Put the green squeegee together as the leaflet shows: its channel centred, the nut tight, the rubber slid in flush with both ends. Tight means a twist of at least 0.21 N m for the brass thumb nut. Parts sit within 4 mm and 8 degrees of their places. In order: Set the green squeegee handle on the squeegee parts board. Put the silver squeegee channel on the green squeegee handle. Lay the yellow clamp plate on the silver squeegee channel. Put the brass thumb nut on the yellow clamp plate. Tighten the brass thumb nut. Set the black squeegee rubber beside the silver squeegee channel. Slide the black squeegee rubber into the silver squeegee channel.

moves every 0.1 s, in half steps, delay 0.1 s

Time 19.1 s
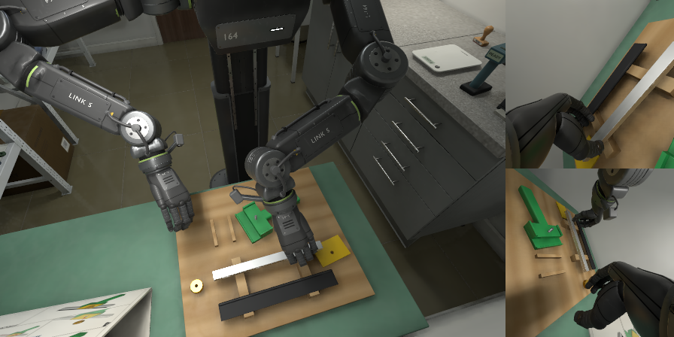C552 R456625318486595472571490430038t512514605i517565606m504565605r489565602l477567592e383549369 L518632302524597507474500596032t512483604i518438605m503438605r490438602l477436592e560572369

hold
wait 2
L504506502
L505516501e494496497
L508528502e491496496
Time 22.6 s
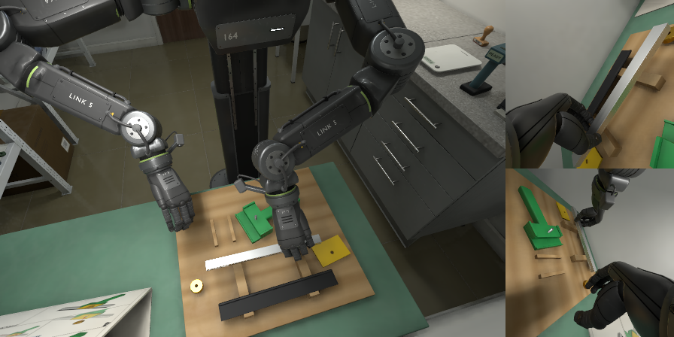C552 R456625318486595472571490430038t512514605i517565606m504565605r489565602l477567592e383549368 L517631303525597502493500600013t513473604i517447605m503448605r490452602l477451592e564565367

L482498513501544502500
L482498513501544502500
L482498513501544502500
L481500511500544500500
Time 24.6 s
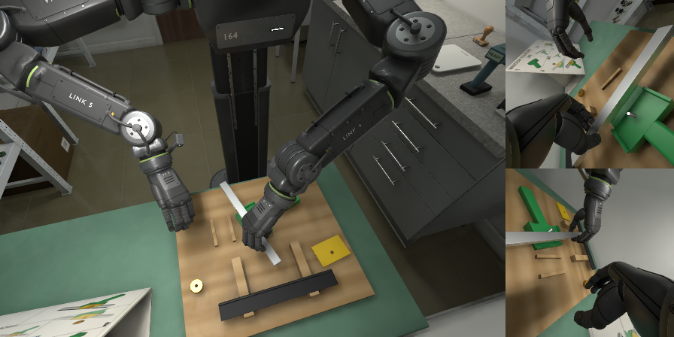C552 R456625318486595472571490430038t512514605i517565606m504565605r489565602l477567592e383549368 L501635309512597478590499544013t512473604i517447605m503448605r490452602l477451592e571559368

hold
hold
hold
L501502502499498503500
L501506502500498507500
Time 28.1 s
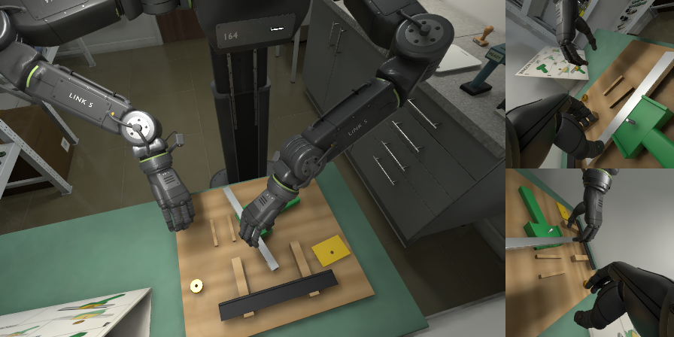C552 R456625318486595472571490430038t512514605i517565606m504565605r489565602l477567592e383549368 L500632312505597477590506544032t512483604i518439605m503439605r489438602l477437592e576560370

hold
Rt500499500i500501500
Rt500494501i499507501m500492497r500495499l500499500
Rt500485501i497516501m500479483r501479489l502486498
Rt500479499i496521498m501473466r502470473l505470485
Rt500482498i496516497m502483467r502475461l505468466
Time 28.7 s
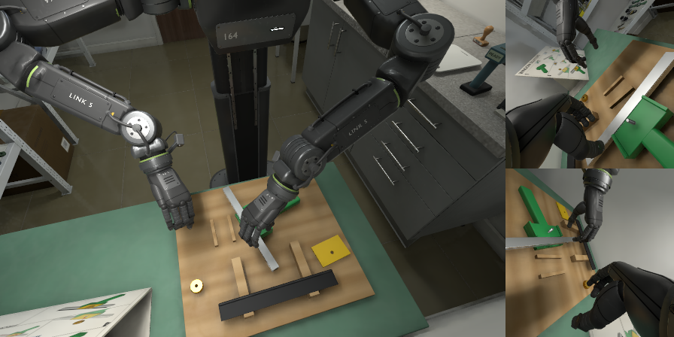C552 R456625318486595472571490430046t512504606i516577607m503549595r490551595l478558591e383549368 L500632312505597477590506544032t512483604i518439605m503439605r489438602l477437592e576560370

Rm501493478r501490468l503482465
Rm500499490r501498481l500495475
Rm500499495r500500493
Rm500500496r500500498l500500496
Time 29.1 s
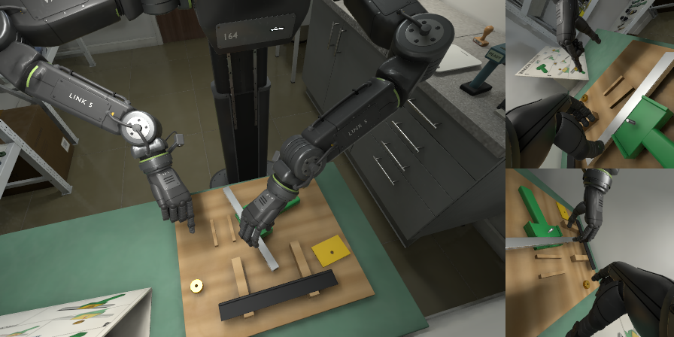C552 R456625318486595472571490430060t512490603i513588604m505537565r492534558l482532553e383549368 L500632312505597477590506544032t512483604i518439605m503439605r489438602l477437592e576560370

R510498501499502498500t500508500i500494501m500500498r500500499l501501498 L508496507
R527498498500502496500t500512496i500489497 L520494514498496501500
R554500494499506494500t500512493i500489494 L542490524498492501500
R587500491498508489500t500505494 L569488539496486500500
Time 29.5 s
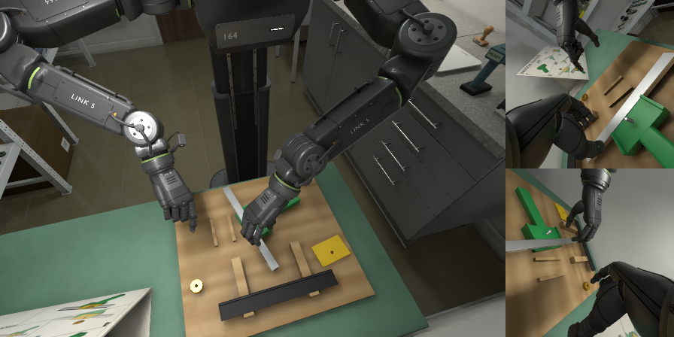C552 R458625318487595472570489429045t512500602i513579604m505537562r492534556l482533550e384549367 L502632313505597476589506545032t512483604i518439605m503439605r489438602l477437592e577560370

R613502488499512487500t500503497i500498497 L591482549494482501500e591508554
R628502486500514484500t501509499i501491499m500500499r500500498l500500499 L603480558494480501500e599508568
R633500486497514483500t500501498i500499498m501500500r500500499l500499500 L607478561494478501500e598506578
R633500486497514483500t500507499i500494500m500500499l500500499 L608478563493478500500e593504585
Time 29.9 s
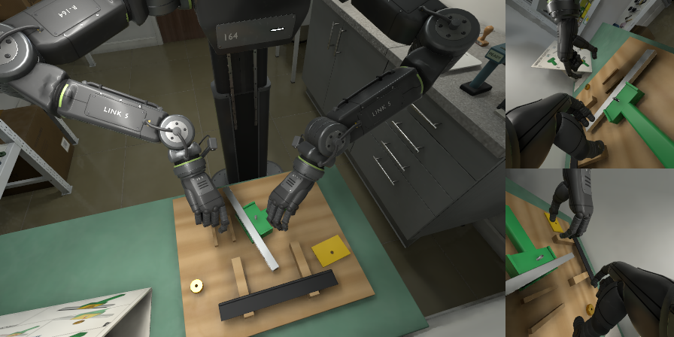C552 R477626315492596473564484425034t513508597i513571599m505537562r492534555l482533550e396554355 L517629320507596474584509554032t512483604i518439605m503439605r489438602l477437592e591562379

R633502486500514484500t501511498i501489499m500500497r500500498l500500498 L608480563493476500500e587502591
R633506486505516485500t500497499i500503499m500500501r500500501l500500501 L610484563495476499500e580496595
R633512486510516490500m500500501l500500501 L610490563497476499500
R633516483517514493500i499509499m500500502e633522463 L612494562500478500500
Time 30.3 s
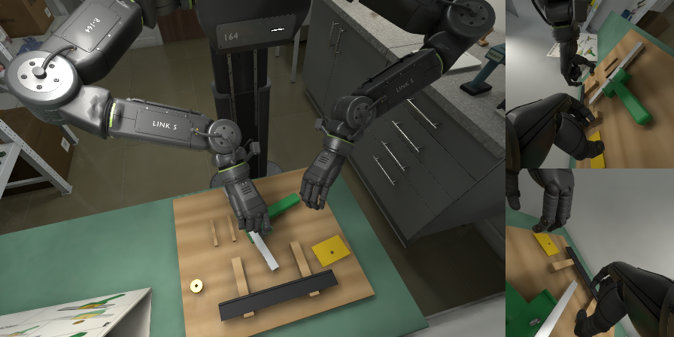C552 R500627312498597475555480419029t513511596i513568598m505537561r492533555l482533549e415560344 L536625331511595471575511565032t512483604i518439605m503439605r489438602l477437592e607563394

R632520481520514495500e636518472 L612498562502478499500
R631520480523514496500e638516483 L610500563502478499500
R628520482523514496500e633518495 L608500563502478499500
R623520482523514496500e635520506 L604500560502478499500
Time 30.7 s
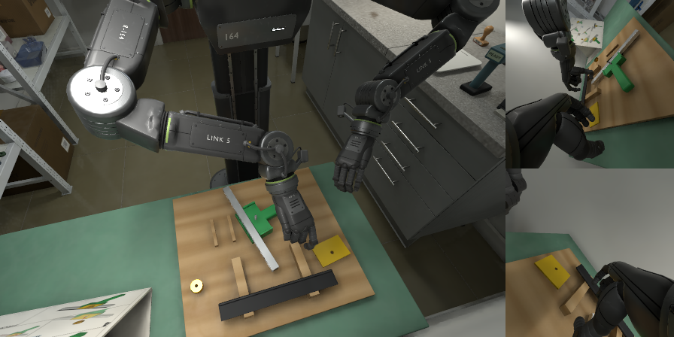C552 R524631309499599487547489412038t513505596i513574597m505537562r492533556l482533550e438563338 L555625341515595472566511574032t512483604i518439605m503439605r489438602l477437592e618560412

R607516485520512498500 L590500552502480499500
R583512487514508496500 L569500539502484499500
R551508492508506498500 L540498525
L519498512
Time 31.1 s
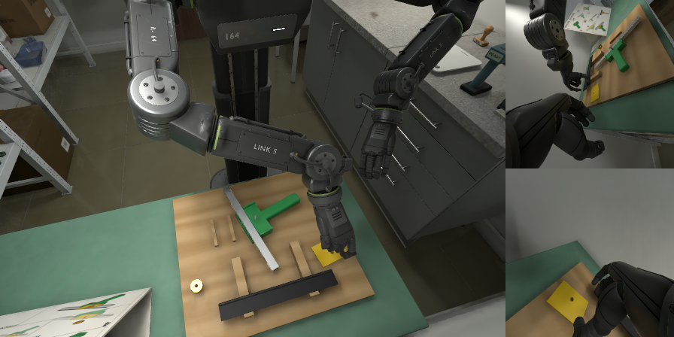C552 R542634306500600499541499409038t513505595i512574597m505537562r492533556l482533550e458566340 L571625349518595475557511581032t512483604i518439605m503439605r489438602l477437592e623556429

R503500498
hold
hold
hold
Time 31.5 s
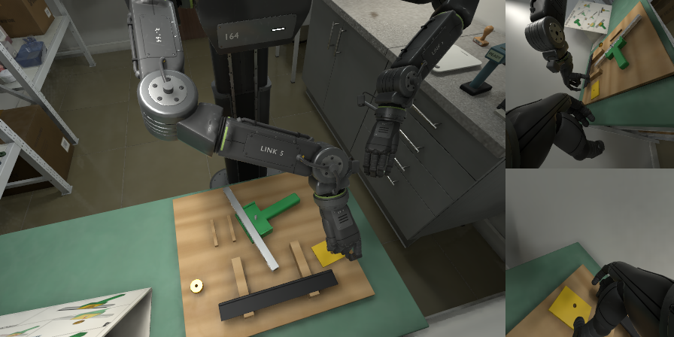C552 R544634306500600500540500408038t513505595i512574597m505537562r492533556l482533550e462567341 L572625350518595475557510582032t512483604i518439605m503439605r489438602l477437592e624555431

hold
hold
R493498500 L496498500
L494500501
hold
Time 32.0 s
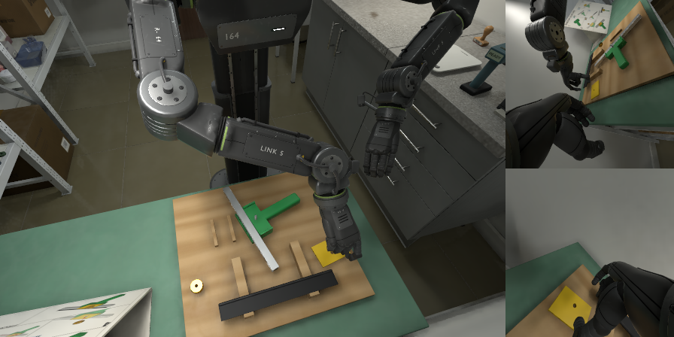C552 R543634306500600500540500408038t513505595i512574597m505537562r492533556l482533550e462567340 L572625350518595475557510582032t512483604i518439605m503439605r489438602l477437592e624555431

hold
R497500502 L498498501
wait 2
R497504502
R497514502
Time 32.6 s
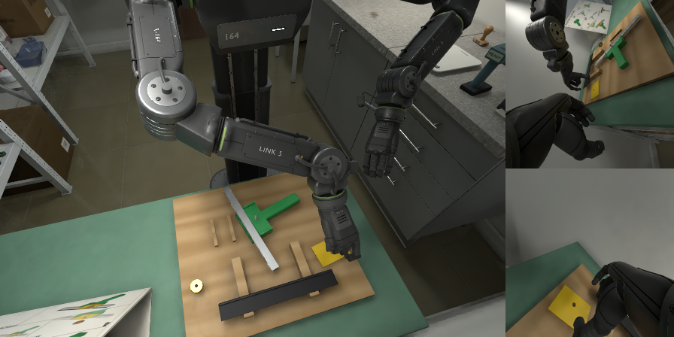C552 R543634306500600500540499408038t513505595i512574597m505537562r492533556l482533550e461567340 L572625350518595475557510582032t512483604i518439605m503439605r489438602l477437592e623556431

R497532502
R498552504500498500500
R498560504
R498556504
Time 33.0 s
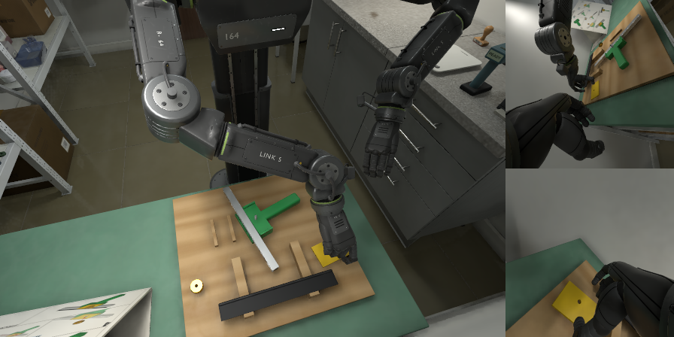C552 R543641306500600500541500409038t513505595i512574597m505537562r492533556l482533550e462570342 L572625350518595475557510582032t512483604i518439605m503439605r489438602l477437592e623556431

R497542502500500500500e516518512
R497526502
R498512501 L497498502
R497508502
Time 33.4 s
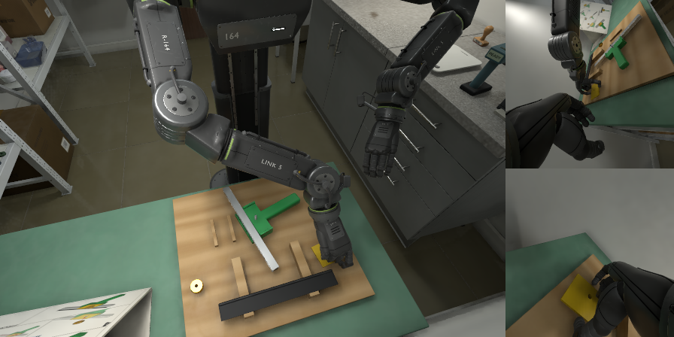C552 R543647306500600500541500409038t513505595i512574596m505537562r492533556l482533550e464574344 L572625350518595475557510582032t512483604i518439605m503439605r489438602l477437592e623556431

Rt500503497i500497496
Rt500505495i500495495
Rt500505496i500494496
Rt501506498i501495498
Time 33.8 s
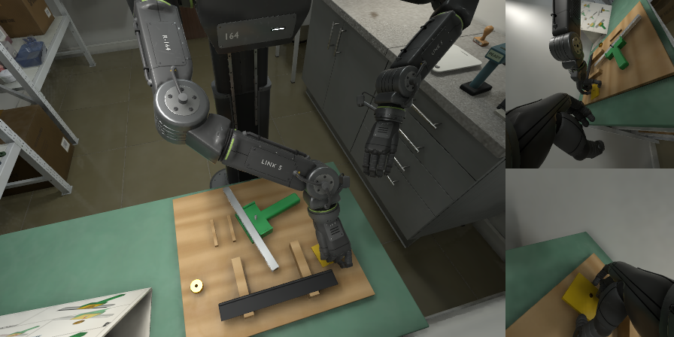C552 R543648306500600500541500409032t513509591i513570592m505537562r492533556l482533550e465574344 L572625350518595475557510582032t512483604i518439605m503439605r489438602l477437592e623556431

Rt500501500i500498500
Rt500503500i500495500m500500498r500501498l500500499
Rm500500497r500500498l500500498
Rt500505499i501494499r500500497
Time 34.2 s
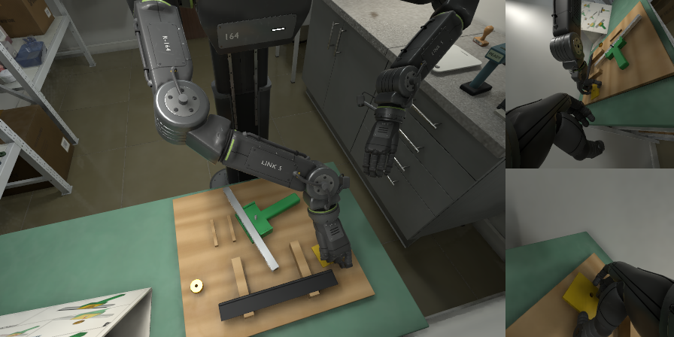C552 R543648306500600500541500409030t513510591i513569592m505537561r492534555l482533550e465574344 L572625350518595475557510582032t512483604i518439605m503439605r489438602l477437592e623556431

R498500501i501494499m500500497l501500498
R498502501r500500498
R498504501r500501498l500501498
hold
R497506502
hold
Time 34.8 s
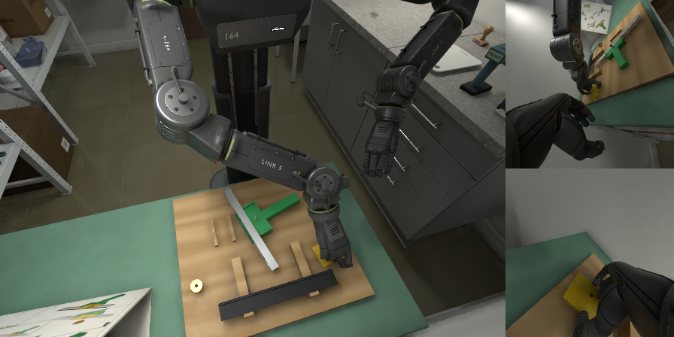C552 R543648306500600500541500409029t513511591i513569591m505537558r492535551l482534546e465574344 L572625350518595475557510582032t512483604i518439605m503439605r489438602l477437592e623556431

hold
R498502501
R498498501
R498490501
R497478502
R497464502
R495452503500498500500
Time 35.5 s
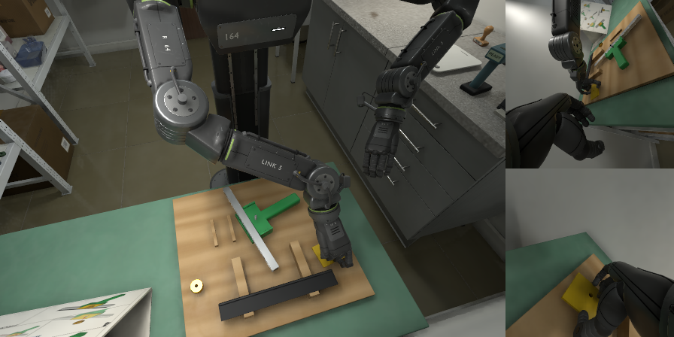C552 R543647306500600500541500409029t513512591i513569592m505537558r492535551l482534546e464574344 L572625350518595475557510582032t512483604i518439605m503439605r489438602l477437592e623556431

R490446503500492500500t500505499i501492498m500500498r500501499l500500499
R483448507502484499500t500506499i501491498r500501498
R472460511502474499500t500507499m500500498l500501498e454468480
R462472515500464500500t500508498i501490497m500500498r499500498
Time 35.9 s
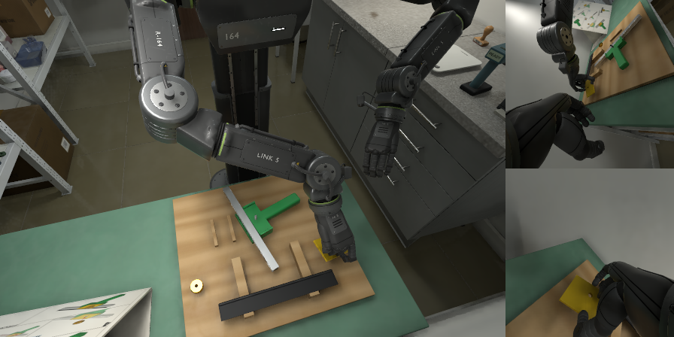C552 R542639306500600500544500410028t513512591i513568592m505537556r492535550l482534545e460570341 L572625350518595475557510582032t512483604i518439605m503439605r489438602l477437592e623556431

R456482516500458500500
R453486518500454500500
R453488518502452499500t500509498m500501498r500501499l500500499
R453488518502452499500
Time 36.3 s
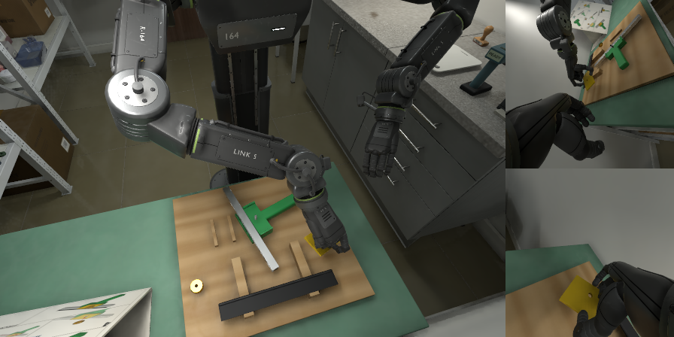C552 R535635309500600499564500423028t513512591i513568592m505537555r491535548l482535544e450565338 L572625350518595475557510582032t512483604i518439605m503439605r489438602l477437592e623555431

R453488518502452499500
R451490519501452502500e455460494
R453488518500452500500e458454494
R453488518500452500500
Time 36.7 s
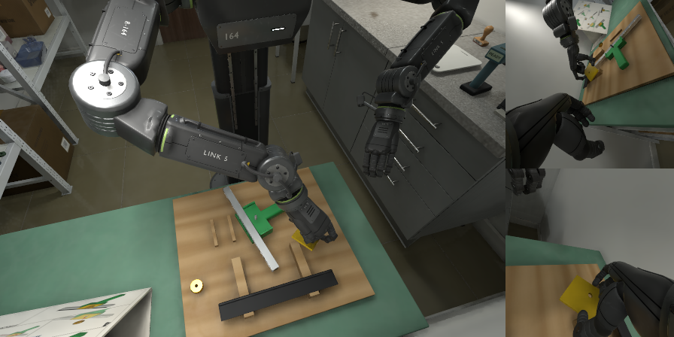C552 R528633312500600500583500444029t513512591i513568592m505538553r491536548l481535543e439560337 L572625350518595475557510582032t512483604i518439605m503439605r489438602l477437592e623555431

R453490518502454499500
R454492520503454501500
R454496520503452501500
R453500518500452500500
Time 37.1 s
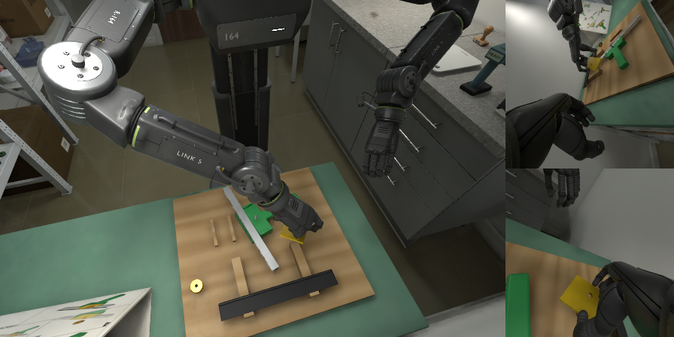C552 R520631315500600500595500469029t513512591i513568592m505538553r491536548l481535543e433552337 L572625350518595475557510582032t512483604i518439605m503439605r489438602l477437592e623556431

R453502518500452500500
R451502519500452500500
R452502521502452499500
R452502521502452499500
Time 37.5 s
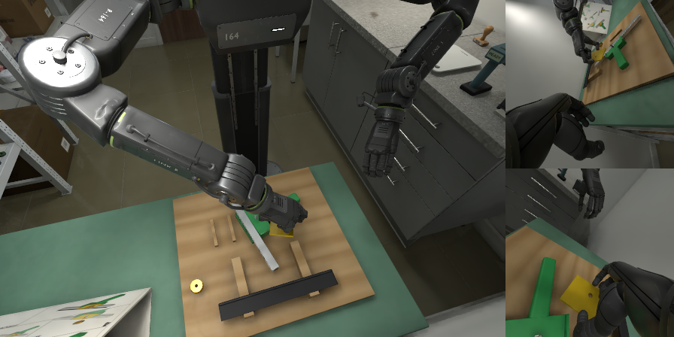C552 R512631318500600499600500497029t513512591i513568592m505538553r491536548l481535543e427553338 L572625350518595475557510582032t512483604i518439605m503439605r489438602l477437592e623556431

R454502520502452499500
R455502519500452500500
R455502519500452500500
R457504518500454500500e490510506
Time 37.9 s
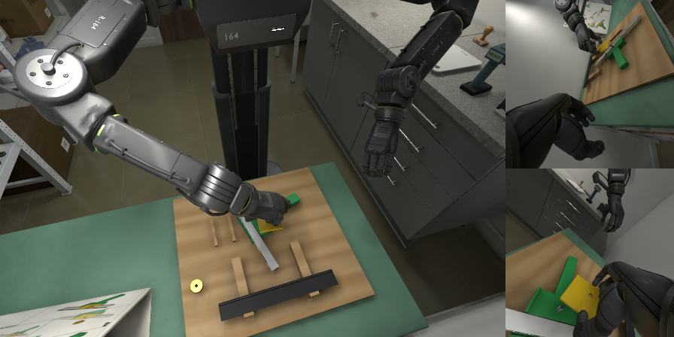C552 R504632321500600500597500525029t513512591i513568592m505538553r491536548l481535543e421558341 L572625350518595475557510582032t512483604i518439605m503439605r489438602l477437592e624556431

R461512516501462502500
R468518512500470500500
R480522509500482500500
R490520506500490500500
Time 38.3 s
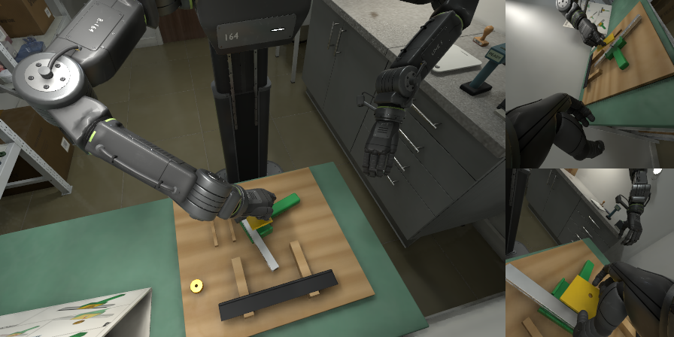C552 R498634323500600500588500548029t513512591i513568592m505538553r491536548l481535543e419560342 L572625350518595475557510582032t512483604i518439605m503439605r489438602l477437592e624556431

hold
R498506501
hold
R498500501
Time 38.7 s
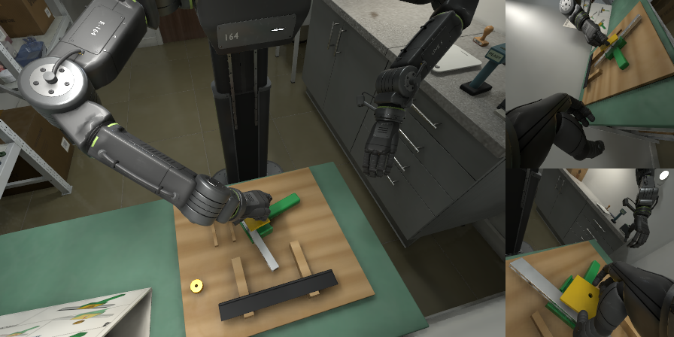C552 R496636324500600500586500552029t513512591i513568592m505538553r491536548l481535543e419562342 L572625350518595475557510582032t512483604i518439605m503439605r489438602l477437592e624556431

hold
R499498503501500502500
R501498502505500504500
R501498502509498508500
R502500499519496512500t499509497r500500499
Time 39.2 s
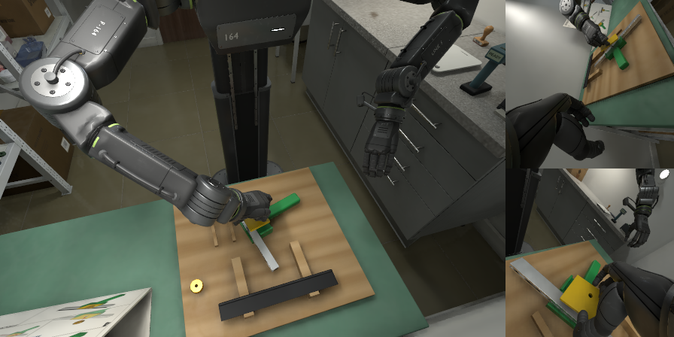C552 R496637324499600501586500552029t513512591i513568592m505538553r491536548l481535543e420562342 L572625350518595475557510582032t512483604i518439605m503439605r489438602l477437592e624556431

R503500501523494517500
R503502501524494518500
R503502501520496514500
R501504502512498509500
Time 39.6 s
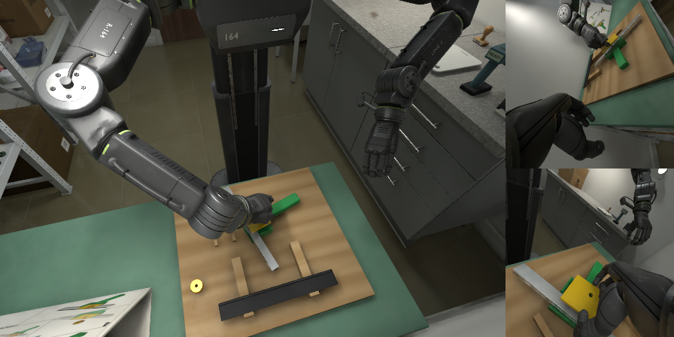C552 R497637324490599513584501554028t513513591i513569591m505538553r491536547l481535543e426563340 L572625350518595475557510582032t512483604i518439605m503439605r489438602l477437592e623556431

R499506503
R499510503
R499514503
R498518501
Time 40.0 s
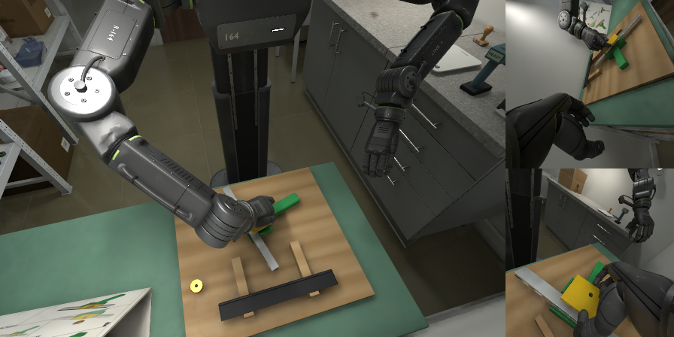C552 R497638324486597518584501555028t513513591i513569591m505538553r491536547l481535543e430565340 L572625350518595475557510582032t512483604i518439605m503439605r489438602l477437592e623556431

R498518501t499505499i501492499
R498514501t500502500i501498500
R498510501t500499500i500501501
R498504501i500502502
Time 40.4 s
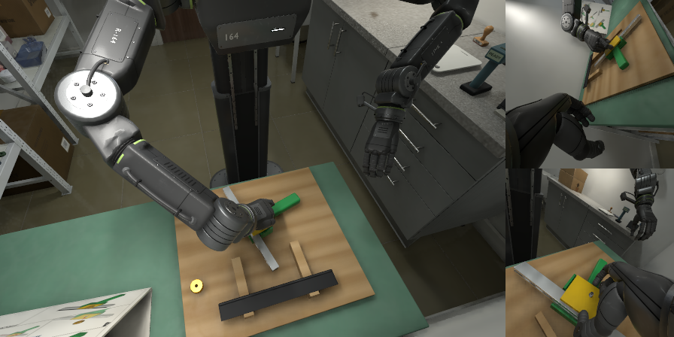C552 R497641324486597518584501555029t513512591i513569592m505538553r491536547l481535543e431566340 L572625350518595475557510582032t512483604i518439605m503439605r489438602l477437592e623556431

R498498501t499498500i499503503
Rt500492506i500505506m500499503r500499503l500500501
Rt500493505i500503503m500500505l501498505
Rm500500505r500498506l500499503
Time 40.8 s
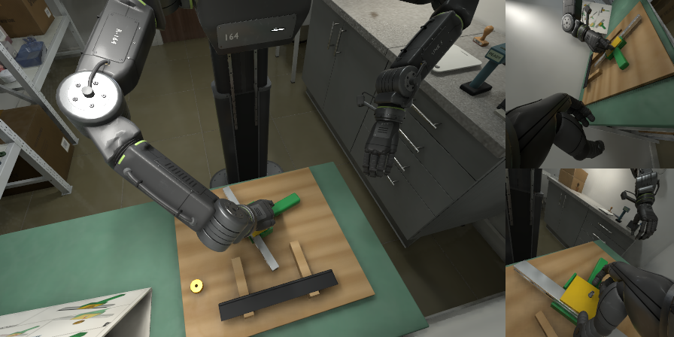C552 R497642324486597518584501555033t513509593i512573596m505538553r491536547l481535543e431567340 L572625350518595475557510582032t512483604i518439605m503439605r489438602l477437592e623556431

R499496503m500500505
R498492501m500499504r500500503l501499502e503494498
R500484500m500499504r500500502l501499503e504488495
R502468496r500500502e503480494
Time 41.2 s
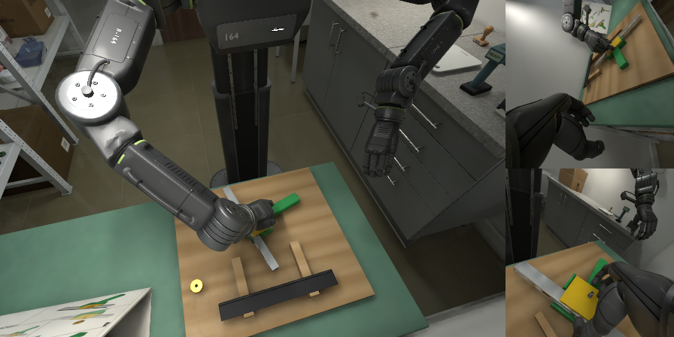C552 R497641324486597518584501555038t513505596i513574597m505537560r492534553l482533547e431566340 L572625350518595475557510582032t512483604i518439605m503439605r489438602l477437592e623556431

R504456495e502478492
R505452493r500500501l500500501e500478493
R503462494e501484495
R501476497e502490496
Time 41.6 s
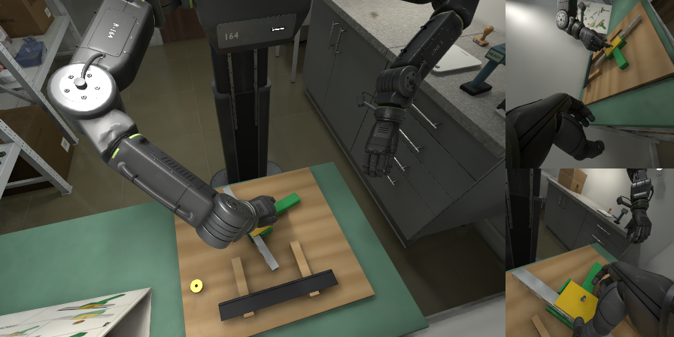C552 R498635323486597518584501555038t513505596i513574597m505536562r492534555l482533549e431562339 L572625350518595475557510582032t512483604i518439605m503439605r489438602l477437592e623556431

hold
hold
hold
hold
R499498503e500522504
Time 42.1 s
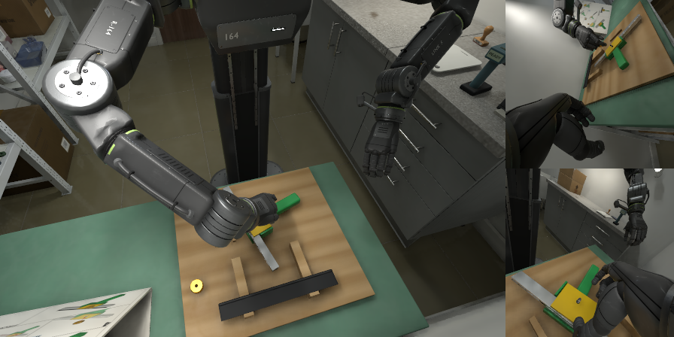C552 R498632322486597518584501555038t513505596i513574597m505536562r492534555l482532550e431561339 L572625350518595475557510582032t512483604i518439605m503439605r489438602l477437592e623556431

Re497540511
R498498501502500499500e496554516
Re498556520
Re500556521
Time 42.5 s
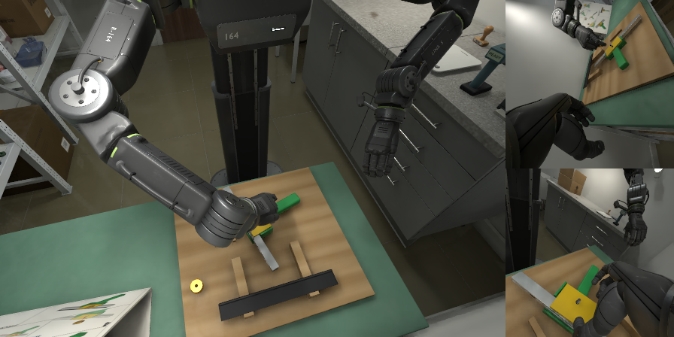C552 R498632322487597519583501555038t513505596i513574597m505536562r492534555l482532550e430566340 L572625350518595475557510582032t512483604i518439605m503439605r489438602l477437592e623556431

Re503546517
hold
hold
hold
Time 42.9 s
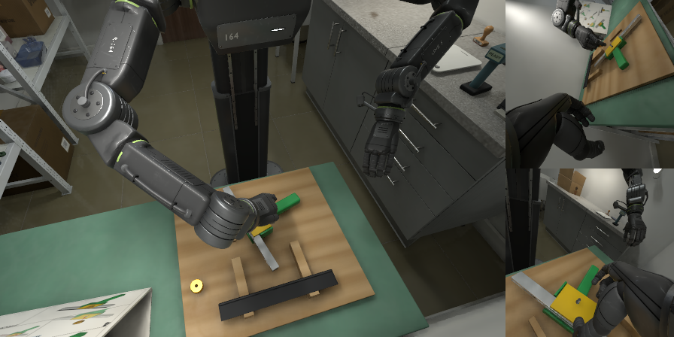C552 R498632322487597519584501555038t513505596i513574597m505536562r492534555l482532550e429574343 L572625350518595475557510582032t512483604i518439605m503439605r489438602l477437592e623556431

hold
hold
Le498516508
Le496530516
Le493540520
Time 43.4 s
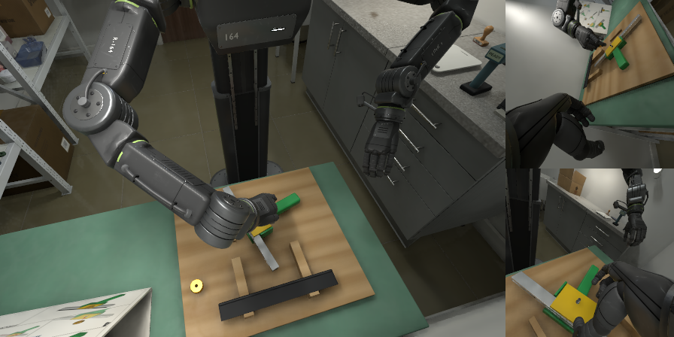C552 R498632322487597519584501555038t513505596i513574597m505536562r492534555l482532550e429574343 L572625350518595475557510582032t512483604i518439605m503439605r489438602l477437592e623556431

Le491544521
Le490546522
Le487546521
Le484548521
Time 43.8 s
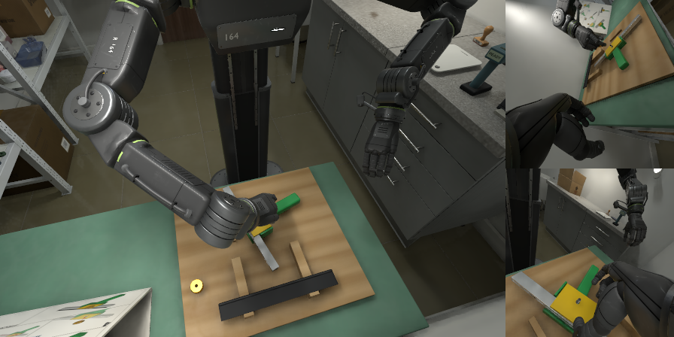C552 R498632322487597519584501555038t513505596i513574597m505536562r492534555l482532550e429574343 L572625350518595476557510582032t512483604i518439605m503439605r489438602l477437592e622563435

L498500501e482554524
Le477560525
Le471566526
L498498501e465572527
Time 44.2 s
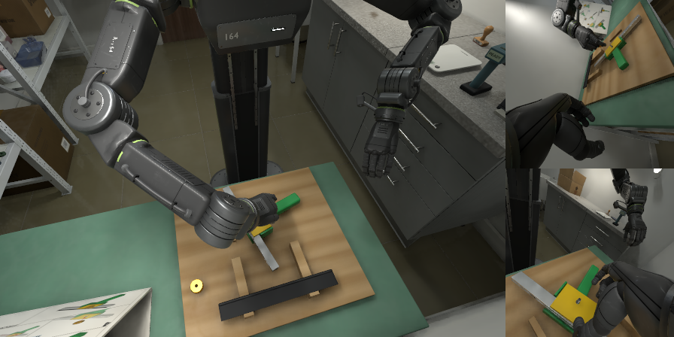C552 R498632322487597519584501555038t513505596i513574597m505536562r492534555l482532550e429574343 L572625350518595476557510582032t512483604i518439605m503439605r489438602l477437592e620572440

Le454580529
Le444588527
Le450572522
hold
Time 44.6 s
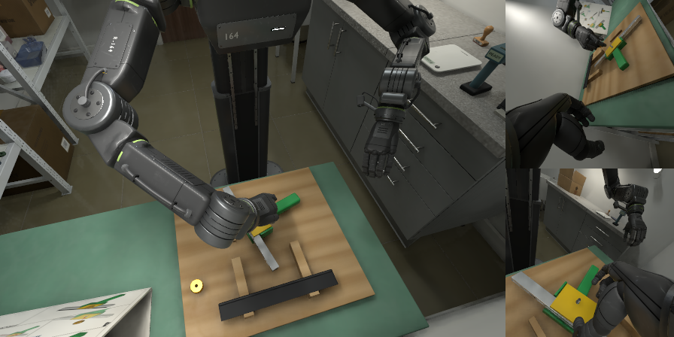C552 R498632322487597519584501555038t513505596i513574597m505536562r492534555l482532550e429574343 L572625350518595476557510581032t512483604i518439605m503439605r489438602l477437592e613585445

L501498502
hold
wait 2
Lt501500500i500499500
Lt515493500i500488500m500495502r500499500
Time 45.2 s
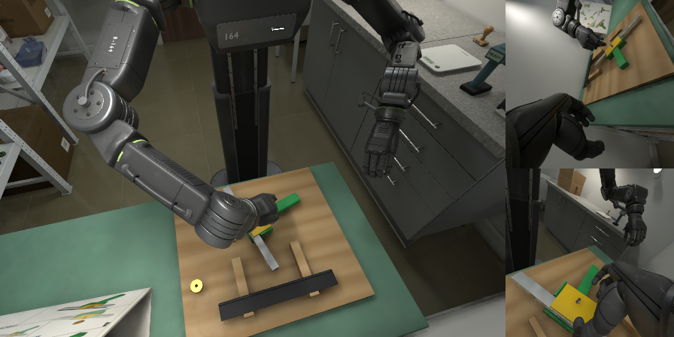C552 R498632322487597519584501555038t513505596i513574597m505536562r492534555l482532550e429574343 L572625350518595476557510582032t512483604i518439605m503439605r489438602l477437592e609590447

Lt536476493i502469496m500477503r499488502l499495500
Lt543459479i503454486m500458498r498468498l496486498
Lt528448466i504457479m501448486r497453488l492473490
Lt501450463i503473481m501460482r497456480l492470484
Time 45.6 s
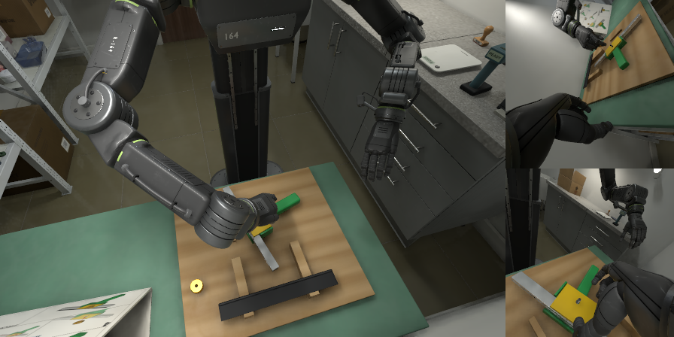C552 R498632322487597519584501555038t513505596i513574597m505536562r492534555l482532550e429574343 L572625350518595475557510582038t547463599i520409602m503416608r488424604l475431592e609590446

Lt489467475i501487489r498473482l494476484
Lt490484488i500496496r499489490
Lt496499501i496510509m500506505r500499499l499495495
Lt497513509i492536522m499541515r501519513l501507506
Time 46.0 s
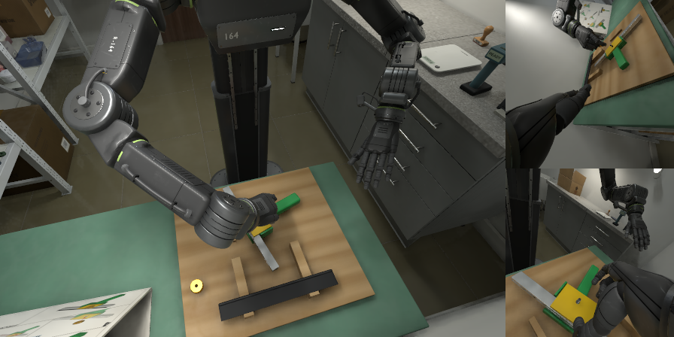C552 R498632322487597519584501555038t513505596i513574597m505536562r492534555l482532550e429574343 L572625350518595475557510582023t550414562i522381583m504376591r485381584l467399574e609590446

Lt490526512i493562522m500576498r503563513l505539514
Lt479535506i496562512m501573469r506581482l512564496
Lt475535497i500545500m502544458r505561459l512557473
Lt480525494i501523496r503524460l515528466
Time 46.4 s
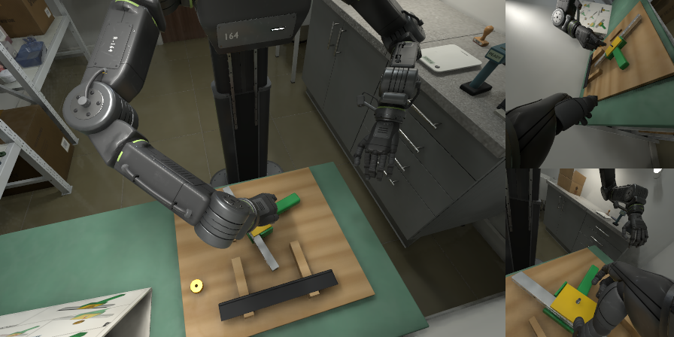C552 R498632322487597519584501555038t513505596i513574597m505536562r492534555l482532550e429574343 L572625350518595475557510582000t539436574i514437608m504450592r488442596l466440587e609590446

Lt489513496i500508498l506505479
Lm501501496r500500494
Ri500501501 Lt499502498i500501500l501500496
Rt500498502i501503503m500500504 Lt499501499m500500499l500500498
